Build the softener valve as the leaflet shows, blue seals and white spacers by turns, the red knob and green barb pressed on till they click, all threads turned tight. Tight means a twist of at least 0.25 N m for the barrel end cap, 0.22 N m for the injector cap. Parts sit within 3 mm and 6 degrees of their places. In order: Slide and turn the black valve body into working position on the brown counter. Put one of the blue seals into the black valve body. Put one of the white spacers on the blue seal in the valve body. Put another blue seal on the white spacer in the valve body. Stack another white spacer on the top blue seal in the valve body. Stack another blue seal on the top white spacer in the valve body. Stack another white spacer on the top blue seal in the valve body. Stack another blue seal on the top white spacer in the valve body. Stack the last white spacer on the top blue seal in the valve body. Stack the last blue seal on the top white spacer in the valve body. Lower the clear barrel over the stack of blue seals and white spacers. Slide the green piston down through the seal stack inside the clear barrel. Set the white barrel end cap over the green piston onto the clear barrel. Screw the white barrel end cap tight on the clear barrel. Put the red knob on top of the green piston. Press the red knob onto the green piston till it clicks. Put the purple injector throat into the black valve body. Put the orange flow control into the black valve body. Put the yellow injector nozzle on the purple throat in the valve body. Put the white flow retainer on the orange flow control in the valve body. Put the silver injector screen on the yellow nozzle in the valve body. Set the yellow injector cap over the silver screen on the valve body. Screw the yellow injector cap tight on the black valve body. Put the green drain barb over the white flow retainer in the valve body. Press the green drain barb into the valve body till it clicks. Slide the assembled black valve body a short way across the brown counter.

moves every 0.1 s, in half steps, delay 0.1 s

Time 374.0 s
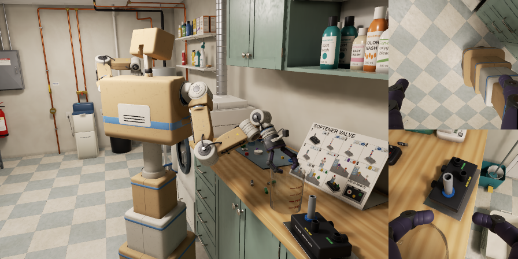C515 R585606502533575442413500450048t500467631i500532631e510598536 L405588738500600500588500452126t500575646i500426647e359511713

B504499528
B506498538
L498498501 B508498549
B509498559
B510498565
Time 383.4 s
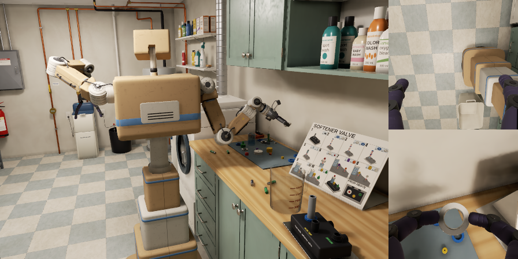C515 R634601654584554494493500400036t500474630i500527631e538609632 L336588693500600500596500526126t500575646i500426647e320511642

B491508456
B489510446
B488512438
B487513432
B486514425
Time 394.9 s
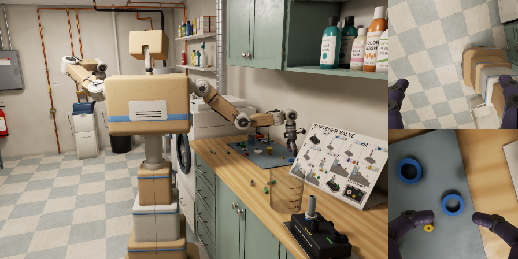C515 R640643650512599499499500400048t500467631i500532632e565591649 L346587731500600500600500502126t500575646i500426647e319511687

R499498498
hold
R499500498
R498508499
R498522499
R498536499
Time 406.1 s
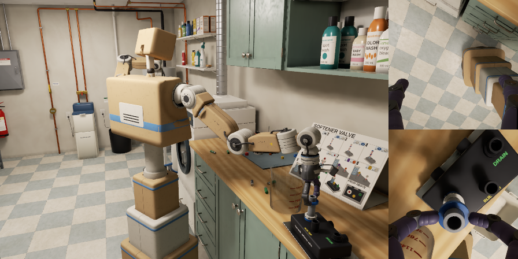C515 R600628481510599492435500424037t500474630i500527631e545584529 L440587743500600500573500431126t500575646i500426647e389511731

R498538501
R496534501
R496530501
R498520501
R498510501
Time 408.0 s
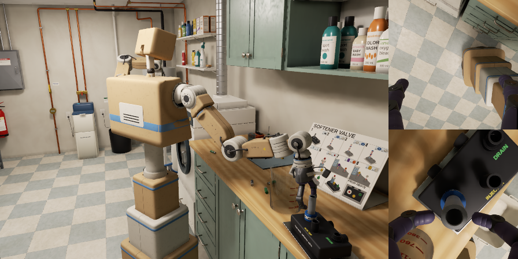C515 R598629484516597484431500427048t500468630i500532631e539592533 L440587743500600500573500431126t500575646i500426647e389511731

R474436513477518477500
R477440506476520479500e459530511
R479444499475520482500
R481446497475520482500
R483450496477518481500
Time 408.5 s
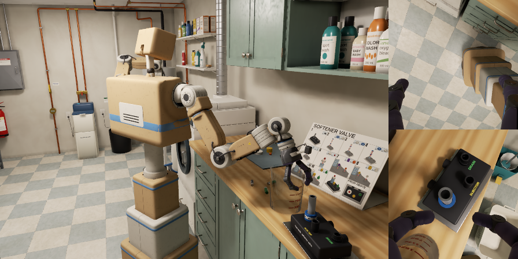C515 R592613485529586459420499440048t500468630i500533631e529602537 L440587743500600500572500431126t500575646i500426647e389511731

R484456496478518485500
R487466497482514488500
R491476498488508493500
R495486497
hold
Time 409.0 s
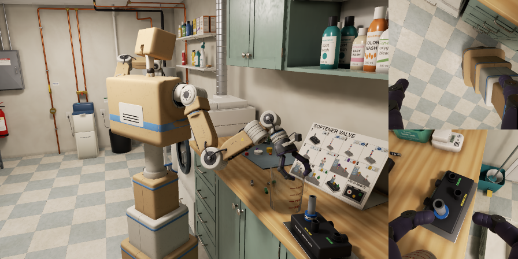C515 R589604484532575442413499451048t500468630i500533631e518601529 L440587743500600500573500431126t500575646i500426647e389511731

hold
hold
hold
B502503507
B507508521
B512514536
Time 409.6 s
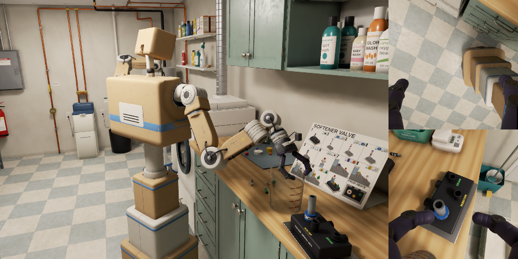C515 R590605485532575443413499450048t500468630i500533631e518601530 L439587743500600500573500432126t500575646i500426647e388511731

B515520548
B518525560
B521528568
B522530573
B523531575
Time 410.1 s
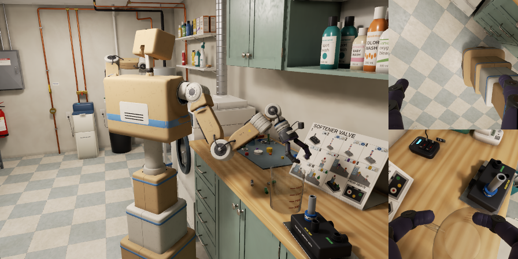C515 R608604528543575450424499435048t500468630i500533631e530601558 L412588754500600500584500446126t500575646i500426647e365511732

B522530572
B521528569
B519525562
B515520548
B511515535
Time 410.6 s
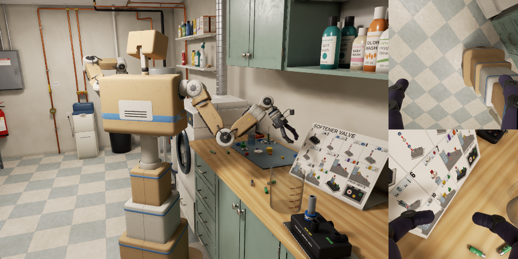C515 R620604592554575462443499418048t500468630i500533631e537601600 L373588760500600500595500470126t500575646i500426647e332511726

B507508521
B503503510
R503502497502500499500 B505502512
B511504524
B519507539
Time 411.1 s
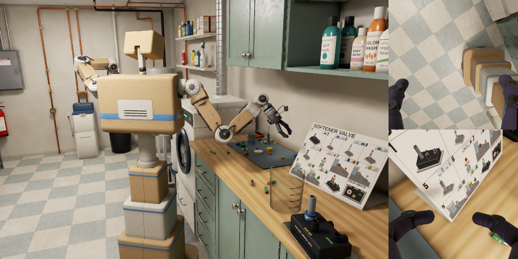C515 R621604612557575467450500413048t500468630i500533631e537601614 L361587758500600500597500478126t500575646i500426647e323511722

B525511552
R495494505 B530513562
B533515570
B535515575
B534515574
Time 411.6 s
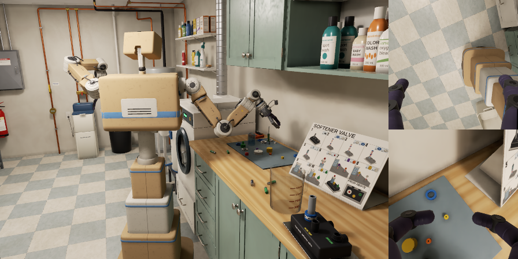C515 R621604666563575479468500405048t500468630i500533631e538601651 L337588758500600500600500498126t500575646i500426647e307511714

B534515572
B531514565
B526511556
B521509546
B515506533
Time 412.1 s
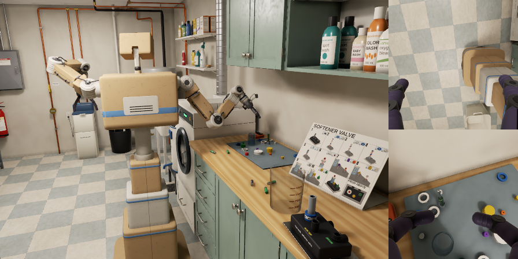C515 R607604730566575495493500400048t500468630i500533631e530601695 L309588749500600500597500522126t500575646i500426647e291511699

B508503517
hold
hold
hold
hold
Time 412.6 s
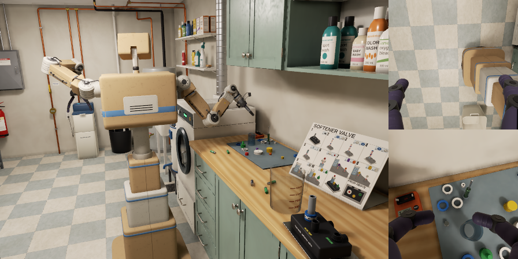C515 R601604745566575499499500400048t500468630i500533631e526601706 L302587745500600500596500528126t500575646i500426647e287511695

hold
hold
hold
R501498496
R505508497501504502500
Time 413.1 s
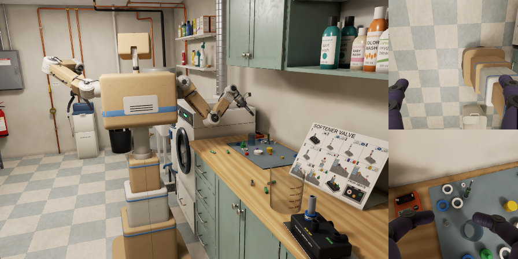C515 R601604745566575499499500400048t500468630i500533631e527601706 L302588746500600500596500528126t500575646i500426647e287511695

R514522496501512504500
R526542495502520506500
R537558490502526506500
R543568489502532508500
R545574488502534508500
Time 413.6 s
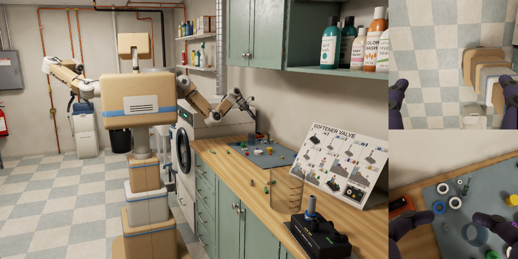C515 R606613744562578491486500401048t500468630i500533631e530599705 L302587746500600500596500528126t500575646i500426647e287511695

R545576490502534508500
R545580490504534509500
R539574492504528507500
R533568491503524505500
R523550492503516503500
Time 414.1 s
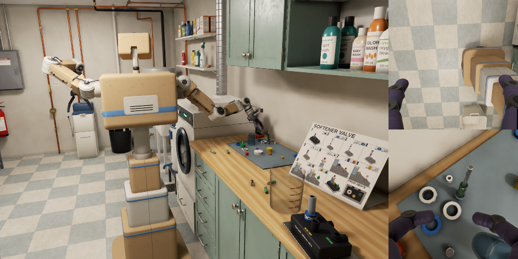C515 R618635742550583475457499410048t500468630i500533631e536593714 L302587746500600500596500528126t500575646i500426647e287511695

R511530495502508501500
R501510498502504499500
R499500498
hold
hold
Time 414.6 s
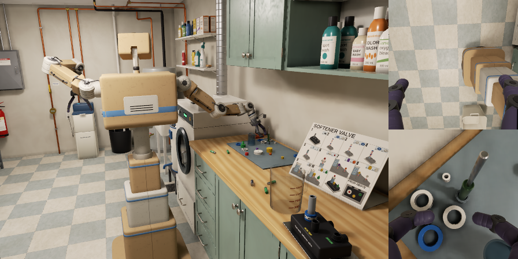C515 R621643741547584472449500414048t500468630i500533631e538590720 L302587746500600500596500528126t500575646i500426647e287511695

hold
hold
R498496499
hold
R498496499
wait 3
R499506496
R498516494
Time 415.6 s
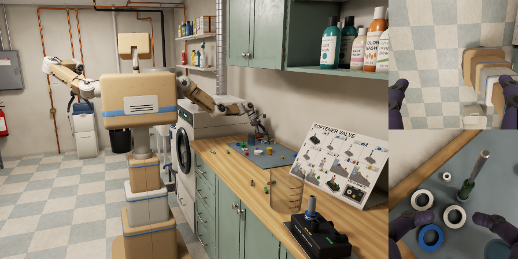C515 R621643741547584472449500414048t500468630i500533631e538590720 L302587746500600500596500528126t500575646i500426647e287511695

R498530494
R498538494
R498538494e493502520
R498530494
R499520496
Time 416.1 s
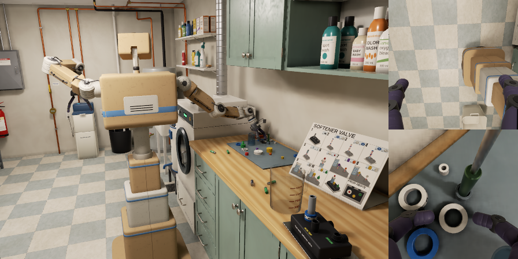C515 R621652740547584472449500414048t500468630i500533631e537590723 L302587746500600500596500528126t500575646i500426647e287511695

R499508498
R499500498
hold
Rt500499501
hold
Rt500504500i500494500
hold
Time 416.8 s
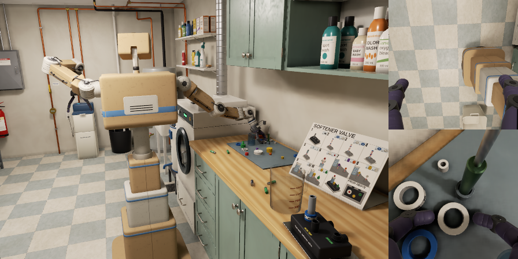C515 R621654740547584472449500414049t500468630i500533631e536590724 L302587746500600500596500528126t500575646i500426647e287511695

hold
Rt500507500i500495500
Ri500495500
Ri500495500
Rt500499499i500498499
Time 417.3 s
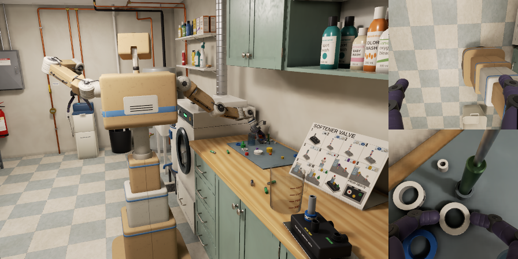C515 R621654740547584472449500414037t500475630i500528631e536590724 L302587746500600500596500528126t500575646i500426647e287511695

Rt500501499i500494498
Rt500503497i500490496
Rt500505498
Ri500492498
R498492499t500502500i500496500
R498488499i500497500
R499480498500498500500
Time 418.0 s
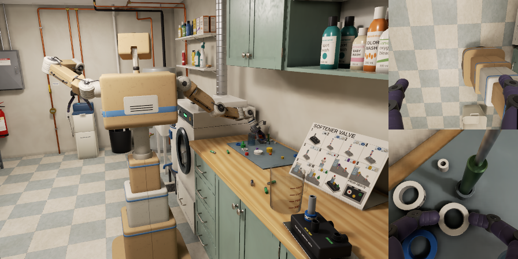C515 R621654740547584472449500414035t500475630i500527630e536590724 L302587746500600500596500528126t500575646i500426647e287511695

R500472500500496500500
R501468504500492500500
R500464506500490500500
R496456507499486498500
R489444507499482496500
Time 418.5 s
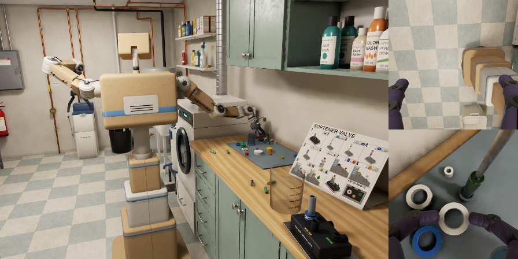C515 R622648742548584474454500411036t500474630i500527631e536591721 L302587746500600500596500528126t500575646i500426647e287511695

R478428504498476494500i500495498
R465416499497474490500t500503499i500494498
R452410492497474488500i500493498
R443412488497476488500t500504498i500493497
R439412487497476488500t500505498i500492497
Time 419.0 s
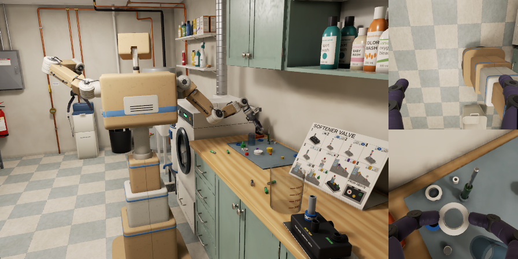C515 R615629743558580484473501404035t500474630i500526630e532597708 L302587746500600500596500528126t500575646i500426647e287511695

R436412486497476488500i500491497
R438418485497478490500e480510462
R445426485497480490500t500506498e479510474
R458442488498486492500e486508485
R471462491498492494500
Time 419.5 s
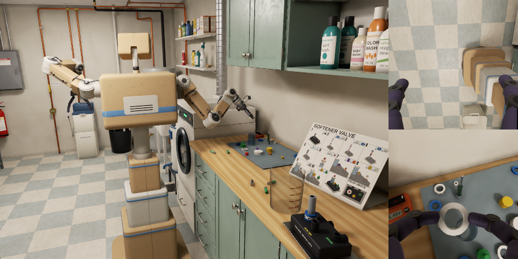C515 R599607740569572497495500400035t500475630i500526630e526600695 L302587746500600500596500528126t500575646i500426647e287511695

R486482495499496498500
Rt500505498i500492497
Rt500503499i500495499
Rt500502499i500496499
hold
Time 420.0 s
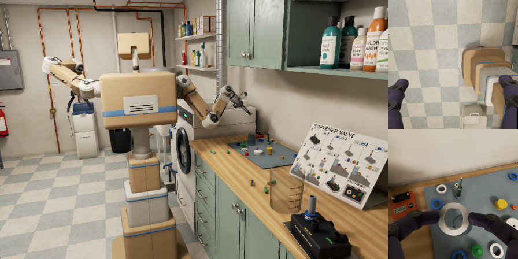C515 R595602739571571499499500400035t500475630i500526630e525601694 L302587746500600500596500528126t500575646i500426647e287511695

hold
Rt500503499 B499499498
B497498492
B494496482
B490493473
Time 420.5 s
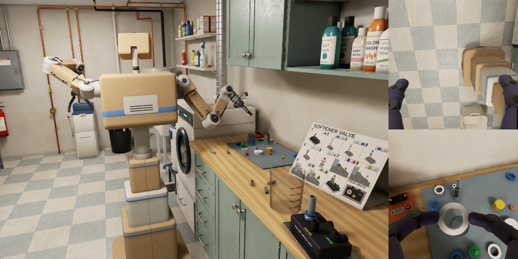C515 R597602736571571498497500400036t500474630i500526631e525601693 L304588747500600500596500527126t500575646i500426647e288511696

B486491464
B483489455
B480487446
B477485440
B474484432
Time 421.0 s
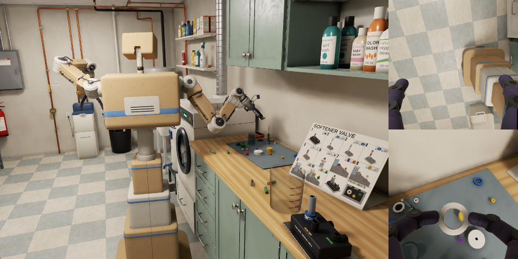C515 R610602699569571487481500402036t500474630i500526631e532601671 L323588757500600500599500511126t500575646i500426647e298511708

B473483428
B471482423
B469481420
B469481419
B469481418
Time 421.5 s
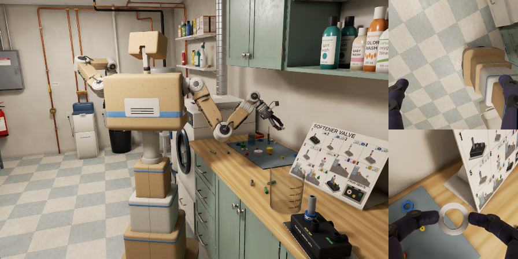C515 R620602631563571468455500411036t500474630i500526631e536601627 L360587767500600500599500483126t500575646i500426647e321511727

B468481417
B468481417
B470481421
B471482425
B473483429
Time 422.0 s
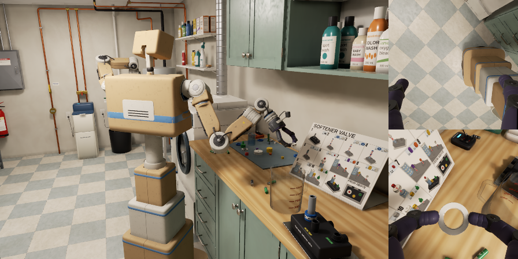C515 R608602560551571451430500428036t500474630i500526631e527601580 L400587766500600500589500455126t500575646i500426647e351511739

B476485436
B478487443
B480488449
B484489457
B488492467
